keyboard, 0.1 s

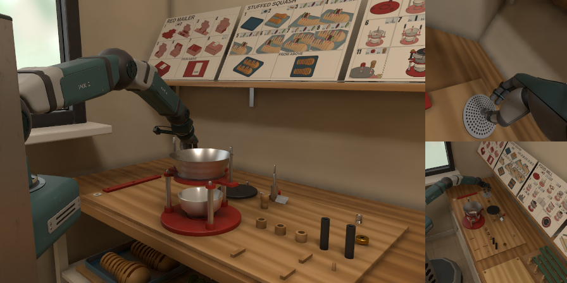R -86 322 1293, 2 100 6, 34 -7 94, 23, tips 15 28 124, 24 66 125, 7 66 125. Base. Camera 382, 0 18 98, 100 0 0

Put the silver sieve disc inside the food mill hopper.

> f7
